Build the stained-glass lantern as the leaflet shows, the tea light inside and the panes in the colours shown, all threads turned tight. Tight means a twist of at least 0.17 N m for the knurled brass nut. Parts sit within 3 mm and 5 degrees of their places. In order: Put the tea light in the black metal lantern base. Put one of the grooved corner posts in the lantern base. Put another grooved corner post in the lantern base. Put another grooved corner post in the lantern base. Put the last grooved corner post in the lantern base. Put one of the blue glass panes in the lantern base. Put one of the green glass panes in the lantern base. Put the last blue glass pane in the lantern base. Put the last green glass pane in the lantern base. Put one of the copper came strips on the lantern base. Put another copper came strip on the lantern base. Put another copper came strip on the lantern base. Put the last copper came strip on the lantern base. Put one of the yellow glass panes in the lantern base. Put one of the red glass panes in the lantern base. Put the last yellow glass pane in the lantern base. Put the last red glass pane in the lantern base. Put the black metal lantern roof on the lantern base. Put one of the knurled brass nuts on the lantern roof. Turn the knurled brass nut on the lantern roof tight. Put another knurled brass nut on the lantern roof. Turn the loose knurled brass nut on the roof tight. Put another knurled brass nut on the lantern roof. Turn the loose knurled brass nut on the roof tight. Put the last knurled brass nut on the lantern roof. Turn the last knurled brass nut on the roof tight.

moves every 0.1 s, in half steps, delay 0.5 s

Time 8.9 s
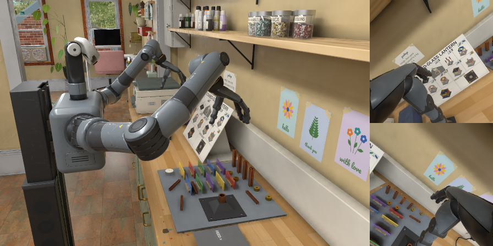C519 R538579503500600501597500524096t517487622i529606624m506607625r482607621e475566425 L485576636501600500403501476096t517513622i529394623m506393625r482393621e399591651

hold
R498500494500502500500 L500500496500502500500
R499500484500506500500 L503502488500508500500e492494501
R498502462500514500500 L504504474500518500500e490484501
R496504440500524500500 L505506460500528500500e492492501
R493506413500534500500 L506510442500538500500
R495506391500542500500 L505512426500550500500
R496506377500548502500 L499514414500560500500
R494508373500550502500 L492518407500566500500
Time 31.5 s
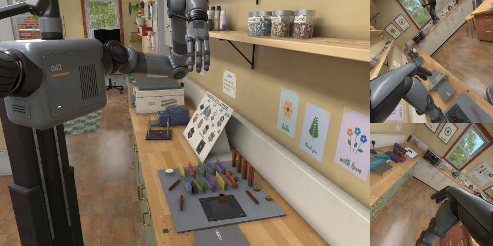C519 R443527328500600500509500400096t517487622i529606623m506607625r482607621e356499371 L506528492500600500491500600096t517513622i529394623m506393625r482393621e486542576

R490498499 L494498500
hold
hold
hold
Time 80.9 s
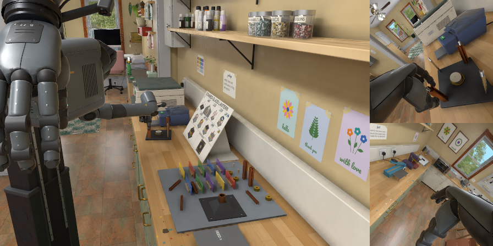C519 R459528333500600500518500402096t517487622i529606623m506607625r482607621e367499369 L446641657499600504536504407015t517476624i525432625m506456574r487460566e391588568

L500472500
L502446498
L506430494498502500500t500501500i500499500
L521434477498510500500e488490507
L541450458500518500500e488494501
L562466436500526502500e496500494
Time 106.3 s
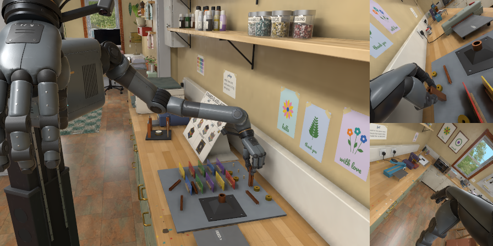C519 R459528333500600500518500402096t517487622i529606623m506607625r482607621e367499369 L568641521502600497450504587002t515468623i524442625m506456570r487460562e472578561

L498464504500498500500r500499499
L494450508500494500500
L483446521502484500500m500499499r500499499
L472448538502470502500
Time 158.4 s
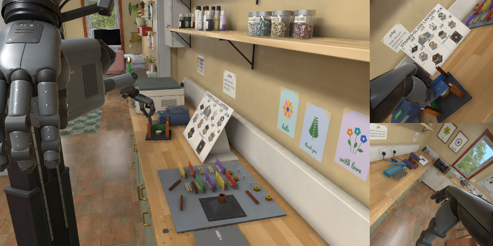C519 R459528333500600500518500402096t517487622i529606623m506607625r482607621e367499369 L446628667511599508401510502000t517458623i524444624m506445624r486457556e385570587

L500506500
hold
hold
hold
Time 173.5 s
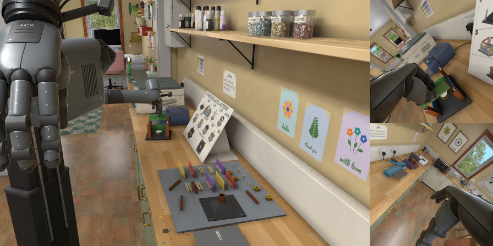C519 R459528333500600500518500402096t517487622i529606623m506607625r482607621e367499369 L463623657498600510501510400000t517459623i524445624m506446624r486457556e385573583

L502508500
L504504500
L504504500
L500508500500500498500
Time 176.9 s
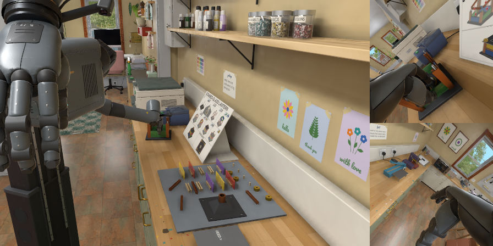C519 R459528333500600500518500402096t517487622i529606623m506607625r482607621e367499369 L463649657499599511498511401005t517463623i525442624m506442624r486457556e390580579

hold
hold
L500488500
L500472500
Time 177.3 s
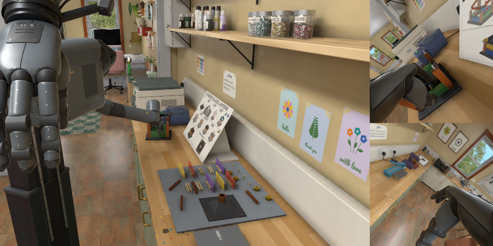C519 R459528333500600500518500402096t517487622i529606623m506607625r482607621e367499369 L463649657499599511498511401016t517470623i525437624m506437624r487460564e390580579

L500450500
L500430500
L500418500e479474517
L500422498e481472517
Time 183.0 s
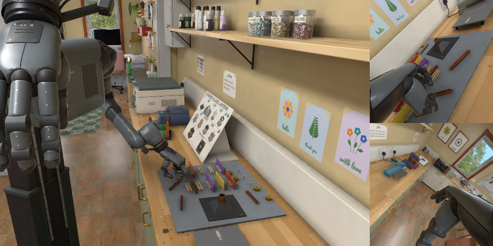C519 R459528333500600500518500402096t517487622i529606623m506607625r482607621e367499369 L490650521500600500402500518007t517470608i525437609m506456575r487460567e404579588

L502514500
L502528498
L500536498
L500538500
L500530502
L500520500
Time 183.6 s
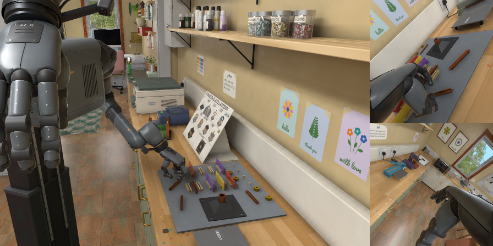C519 R459528333500600500518500402096t517487622i529606623m506607625r482607621e367499369 L490650521501600500402501519007t517470608i525437609m506456575r487460567e404579588

L500510500
hold
hold
hold
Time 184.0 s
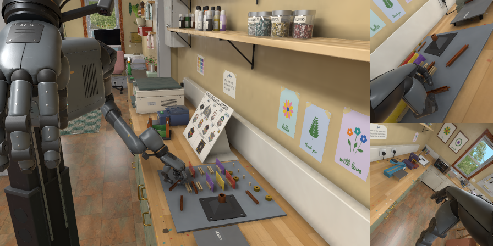C519 R459528333500600500518500402096t517487622i529606623m506607625r482607621e367499369 L490658521500600500402500519007t517470608i525437609m506456575r487460567e404581585

L498506500500502502500
L496506500
hold
L496506500
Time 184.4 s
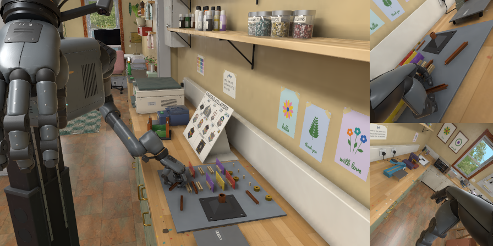C519 R459528333500600500518500402096t517487622i529606623m506607625r482607621e367499369 L490659521501600500402501519008t517471607i525437609m506456575r487460567e404582585

hold
L496506500i500501501
Lt501498501i500503501
Lt500496500i499505500
hold
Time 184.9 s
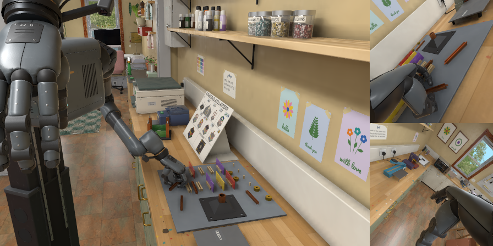C519 R459528333500600500518500402096t517487622i529606623m506607625r482607621e367499369 L490659521500600499402501520007t517470608i525437609m506456575r487460567e404581585

Li499505500
Li499505500
Lt500498500
Lt500497500i499505500
Lt500497500i499505500
Lt501501500i500501500
Lt501499499i500502498m500500499r500500499
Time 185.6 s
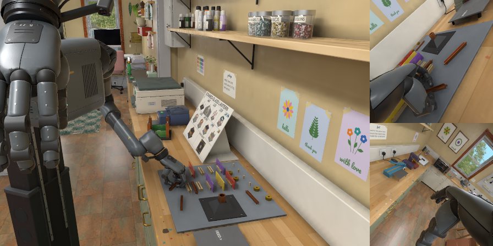C519 R459528333500600500518500402096t517487622i529606623m506607625r482607621e367499369 L490659521500600499402501520002t517467607i525441609m506456575r487460567e404581585

Lt501496498i500504497m500500497r500500497
hold
Lm500500497r500500497
Li500505498m500500497r500500497
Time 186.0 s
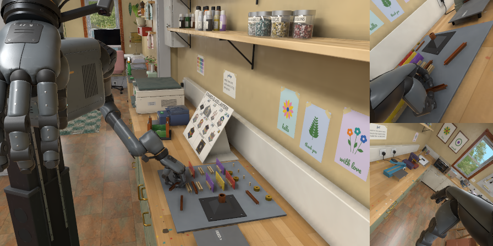C519 R459528333500600500518500402096t517487622i529606623m506607625r482607621e367499369 L490659521500600499402501520000t517466608i525444609m506456575r487460567e404581585

Lm500500497r500500497
Lm500500497r500500497
hold
L496502504t501496499m500500497r500500497
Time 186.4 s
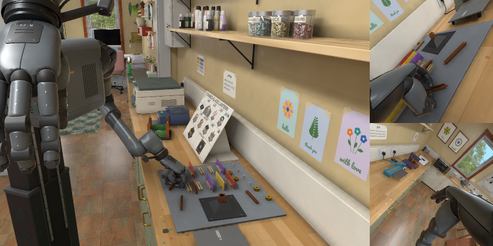C519 R459528333500600500518500402096t517487622i529606623m506607625r482607621e367499369 L490659521500600499402500520000t517465607i525444608m506456572r487460564e404581585

L496492504
L498478504m500500497r500499498
L502458504500498500500
L501448512500494500500m500500497r500499499
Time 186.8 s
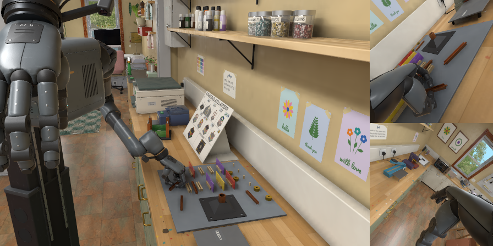C519 R459528333500600500518500402096t517487622i529606623m506607625r482607621e367499369 L490659521500600499402500520000t517465607i525444608m506456569r487460560e404581585

L504458536502484500500e487478517
L506476563502474500500e477480513
L508486591502464500500m500499500r500499499e464480506
L507486611502454500500e456480499
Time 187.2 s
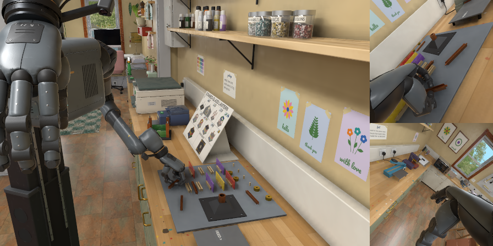C519 R459528333500600500518500402096t517487622i529606623m506607625r482607621e367499369 L489653522500600499402500519000t517465607i525445608m506456565r487459558e404580587

L506484623502448500500e454482493
L502484626504444498500e457486489
L498482628504444498500
L494482628504444500500
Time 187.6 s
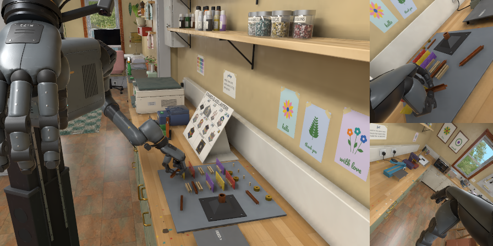C519 R459528333500600500518500402096t517487622i529606623m506607625r482607621e367499369 L491648534500600500400500502000t517465607i525445608m506456563r487458557e399575590

L488484625504444500500
L484484627504442498500e477500485
L480484629504442498500e485502487
L476484627504442500500e491506487
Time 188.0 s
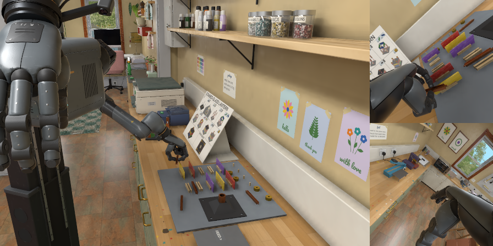C519 R459528333500600500518500402096t517487622i529606623m506607625r482607621e367499369 L491645561500600501407500463000t517465607i525445608m506455564r486457556e389571588

L470482626504442500500e495510488
L466482624506444498500e501510490
L462482624506444498500e504512492
L458484622504442498500e510512495
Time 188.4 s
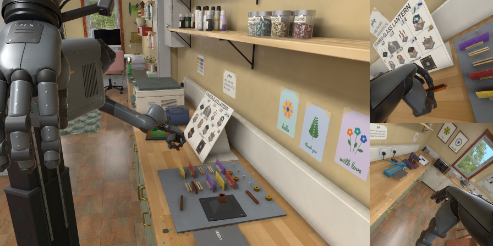C519 R459528333500600500518500402096t517487622i529606623m506607625r482607621e367499369 L488641588499600502430501428000t517465607i525445608m506455564r486457556e384571585

L454484619504442498500e516512499
L450484617504444498500e520512503
L447484613504446498500e522510505
L447484605504450498500e523508510
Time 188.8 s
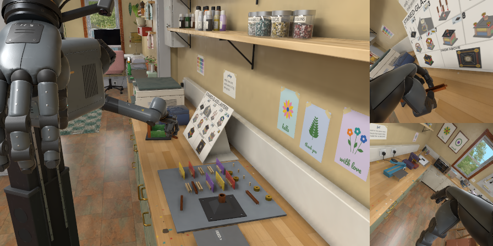C519 R459528333500600500518500402096t517487622i529606623m506607625r482607621e367499369 L481637615499600504465504406000t517465607i525445608m506455564r486457556e384573583

L454488587504458498500
L464490568502466500500
L475492545502478500500
L484494527502488500500
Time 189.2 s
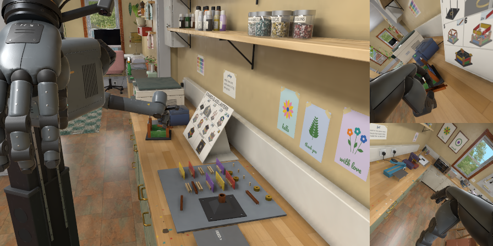C519 R459528333500600500518500402096t517487622i529606623m506607625r482607621e367499369 L470634640499600505506506400000t517465607i525445608m506455564r486457556e387575583

L491498511502494500500
hold
hold
hold
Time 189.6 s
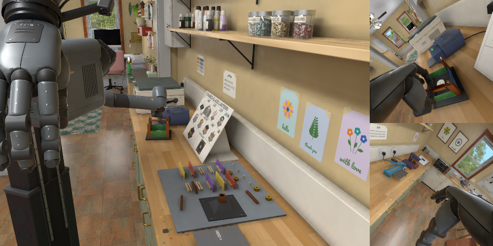C519 R459528333500600500518500402096t517487622i529606623m506607625r482607621e367499369 L462632656498600506531506405000t517465607i525445608m506455564r486457556e391576585

hold
hold
hold
L500504500500500506500
L502508500499500512500
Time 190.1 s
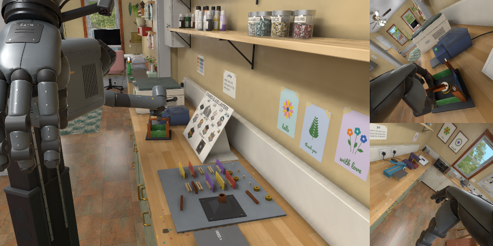C519 R459528333500600500518500402096t517487622i529606623m506607625r482607621e367499369 L461632657498600507534507406000t517465607i525445608m506455564r486457556e392576585

L504514502499500520500
L504518502499500522500
L502516500499500516500
L500514500499500508500
L500514500
L498514500
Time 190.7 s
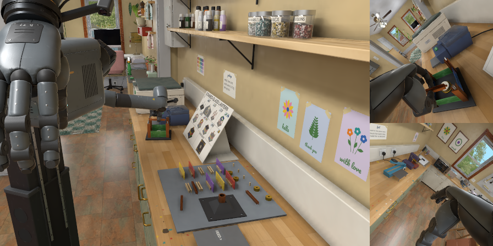C519 R459528333500600500518500402096t517487622i529606623m506607625r482607621e367499369 L461633657492599507533509406000t517465607i525445608m506455564r486457556e395576587

L500518500
L500522500
L500522500e504500500
L500516500
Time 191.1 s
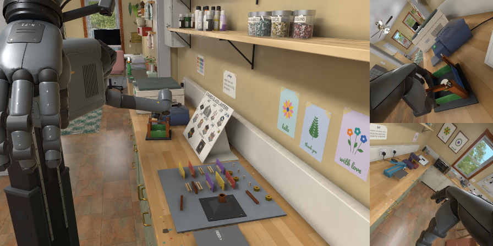C519 R459528333500600500518500402096t517487622i529606623m506607625r482607621e367499369 L461637657482598506532512406000t517465607i525445608m506455564r486457556e399577588

L500510500
hold
hold
hold
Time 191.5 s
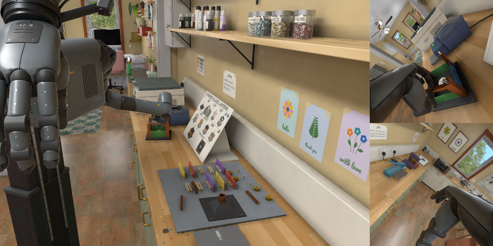C519 R459528333500600500518500402096t517487622i529606623m506607625r482607621e367499369 L461641657482598506532512406000t517465607i525445608m506455564r486457556e400577588

L500508502
L498518502
L498522500
L500522502
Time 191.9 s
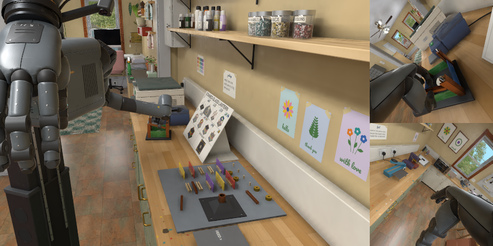C519 R459528333500600500518500402096t517487622i529606623m506607625r482607621e367499369 L461643657482598506532512406000t517465607i525445608m506455564r486457556e400578588

L502518502
L502514500
L502514500t500495498
L500514502
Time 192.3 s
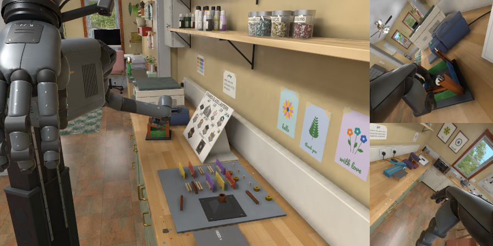C519 R459528333500600500518500402096t517487622i529606623m506607625r482607621e367499369 L461645657482598506532512406000t517465607i525445608m506455564r486457556e401578587

hold
L500504500
hold
hold
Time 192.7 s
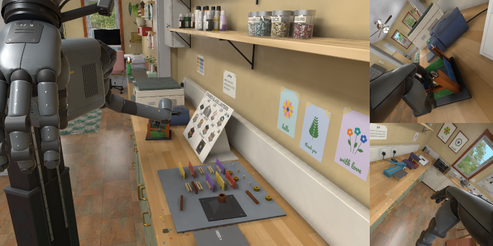C519 R459528333500600500518500402096t517487622i529606623m506607625r482607621e367499369 L461649657482598506532512406000t517465607i525445608m506455564r486457556e403579587

Lt501498499i500502499
Lt501500500i500501500
Lt500501500i500499500
Lt500502500i500498500
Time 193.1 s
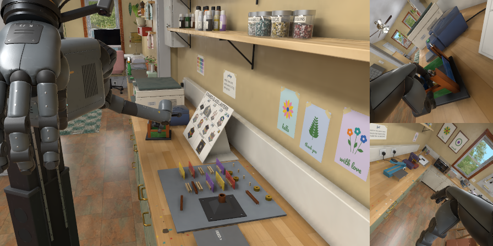C519 R459528333500600500518500402096t517487622i529606623m506607625r482607621e367499369 L462650657482598506532512406000t516465607i525445608m506455564r486457556e403580587

Lt500502500i500497500
Lt500503500i500497500
Lt500503500i500497500
Li500497500m500500501r500500501
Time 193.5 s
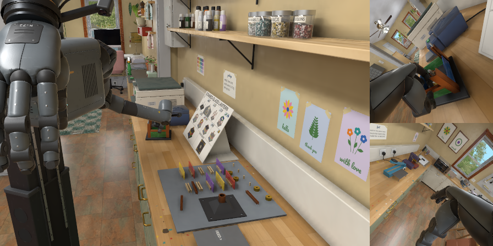C519 R459528333500600500518500402096t517487622i529606623m506607625r482607621e367499369 L461650657482598506532512406000t516466607i525445608m506455564r486457556e403580587

Lt501500501i500497501m500501505r500501505
Lm500500506r500503506
Lt501500501m500500506r500502507
Lt501500500i500499500m500500506r500501505
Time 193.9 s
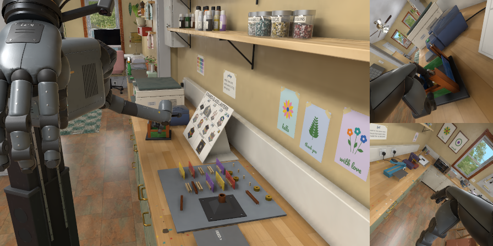C519 R459528333500600500518500402096t517487622i529606623m506607625r482607621e367499369 L461650657482598506532512406004t516468607i525442608m506455564r486457556e403580587

Lr500500504
Lm500501503
hold
L500494500m500500501
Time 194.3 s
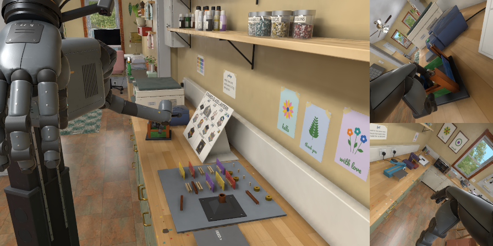C519 R459528333500600500518500402096t517487622i529606623m506607625r482607621e367499369 L461650657482598506532512406006t516469607i525439609m506455569r487460562e403580587

L500482500
L500458500
L498434500e479480513
L500416498e477476515
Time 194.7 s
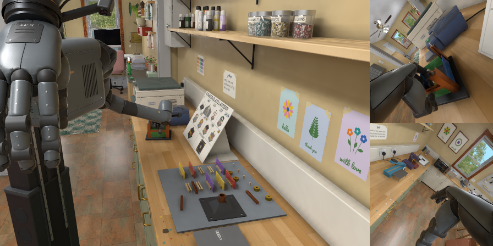C519 R459528333500600500518500402096t517487622i529606623m506607625r482607621e367499369 L461650657482598506532512406006t517469607i525438609m506456574r487460566e403580587

L504408496e481478515
L521422483498506500500t500501500i500499500
L544450463496514500500
L568474440496522500500
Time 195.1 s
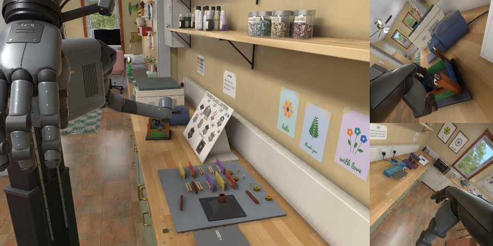C519 R459528333500600500518500402096t517487622i529606623m506607625r482607621e367499369 L461642657482598506532512406006t517469607i525438609m506456575r487460566e400577588

L585486423494526500500e524506504
L588490411494530500500e530506504
L586492403494532500500e530510500
L581494399492532497500e530512498
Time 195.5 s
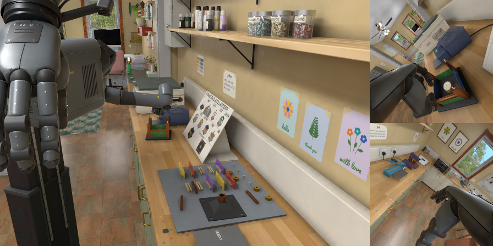C519 R459528333500600500518500402096t517487622i529606623m506607625r482607621e367499369 L466626653483598506528510404007t517470607i525437609m506456575r487460566e398574590

L575496395492532497500e530512498
L569498390492532497500e530512496
L563500388494532498500
L557502385494532498500
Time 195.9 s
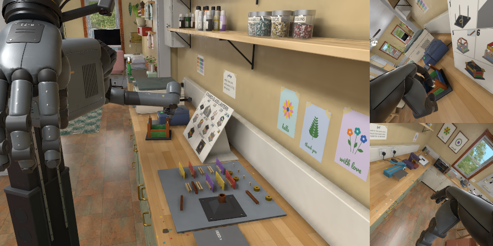C519 R459528333500600500518500402096t517487622i529606623m506607625r482607621e367499369 L486623632485599506503506400007t517470607i525437609m506456575r487460566e403576590

L552504381492534497500
L544506379492534497500e529514492
L536508376494532498500e529512492
L530512376494532496500e529514486
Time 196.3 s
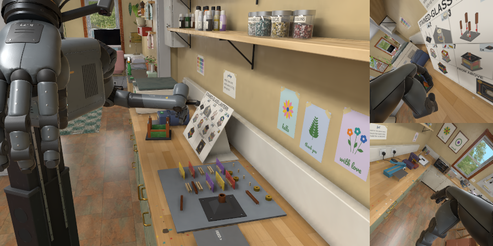C519 R459528333500600500518500402096t517487622i529606623m506607625r482607621e367499369 L501622608488599505480503402007t517470607i525437609m506456575r487460566e410579589

L524516375494532496500e527516482
L516520373494534498500e525518482
L510522372494534498500e525518478
L504524374496532498500e524518475
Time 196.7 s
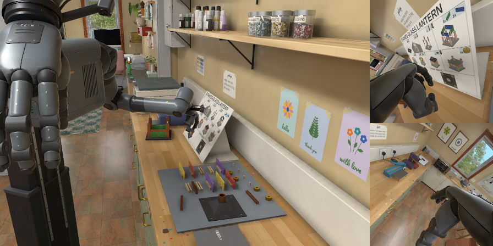C519 R459528333500600500518500402096t517487622i529606623m506607625r482607621e367499369 L509624585490599504459499409007t517470607i525437609m506456575r487460566e417582587

L496528373496532496500e522518473
L490532375494532496500e518518473
L484536377494532498500e518518471
L478540378496532498500e516518467
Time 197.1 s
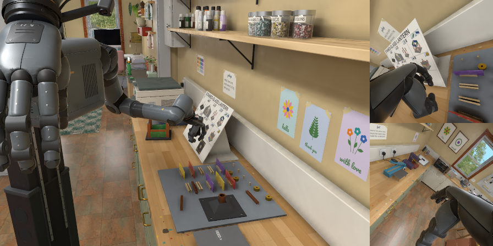C519 R459528333500600500518500402096t517487622i529606623m506607625r482607621e367499369 L513627558493600503438498422007t517470607i525437609m506456575r487460566e423586583

L471542382496530498500e512518467
L465544384496530498500e510518465
L459546387496530496500e508518464
L458546399496526496500e506516466
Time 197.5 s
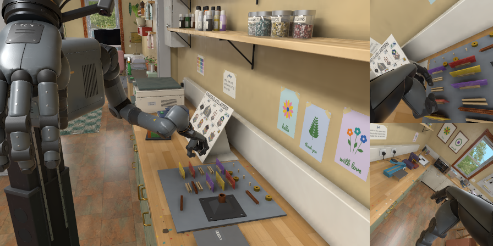C519 R459528333500600500518500402096t517487622i529606623m506607625r482607621e367499369 L511634530496600502421498439007t517470607i525437609m506456575r487460566e427590577

L461540415498522498500
L470532436498518500500
L480522461498512500500
L491510479
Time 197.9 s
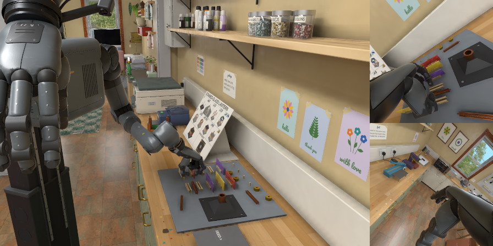C519 R459528333500600500518500402096t517487622i529606623m506607625r482607621e367499369 L504643505499600501409500458007t517470607i525437609m506456575r487460566e430594569

L496504494498502500500
hold
hold
hold
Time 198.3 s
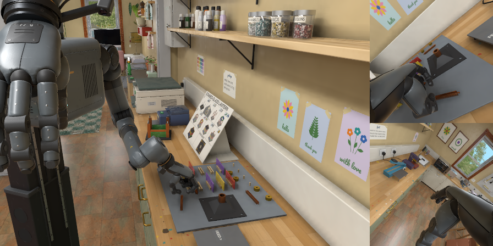C519 R459528333500600500518500402096t517487622i529606623m506607625r482607621e367499369 L498650490500600501404500471007t517470607i525437609m506456575r487460566e431596563

hold
hold
hold
L500512500
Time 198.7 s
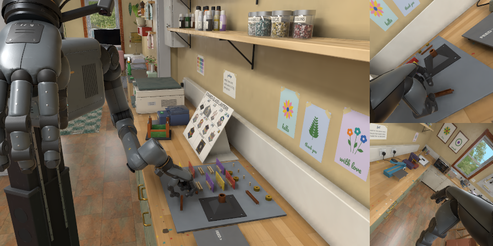C519 R459528333500600500518500402096t517487622i529606623m506607625r482607621e367499369 L497650489500600500404500472007t517470607i525437609m506456575r487460566e430596563

L498526498
L498534498
L498534500
L500528500
L500520500
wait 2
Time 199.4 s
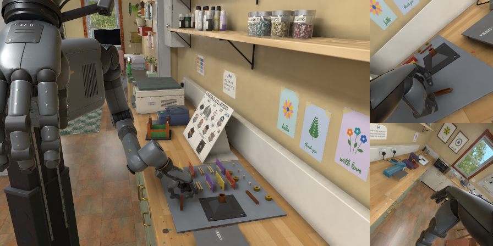C519 R459528333500600500518500402096t517487622i529606623m506607625r482607621e367499369 L497655489500600500404500472007t517470607i525437609m506456575r487460566e430597562

hold
Lt500497501i500502501
Lt500495501i499504501
hold
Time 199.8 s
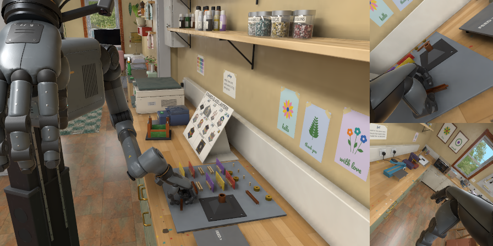C519 R459528333500600500518500402096t517487622i529606623m506607625r482607621e367499369 L497659489501600500404500472007t517470607i525437608m506456575r487460566e430597561

L498506502i499505500
Li499506500
Lt500498500
Lt500497500i499505500
Li500501500
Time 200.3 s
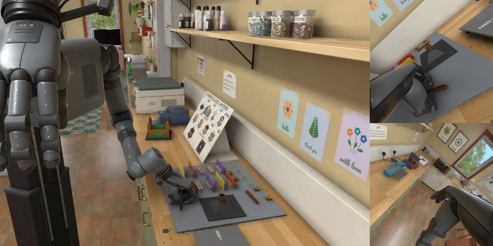C519 R459528333500600500518500402096t517487622i529606623m506607625r482607621e367499369 L497659489501600499404501472003t517467608i525439609m506456575r487460566e430597561

Lt501499499i500502498
Lt501497498i500504497m500500497r500500498
Lt501496498i500506497r500500497
Lm500500497
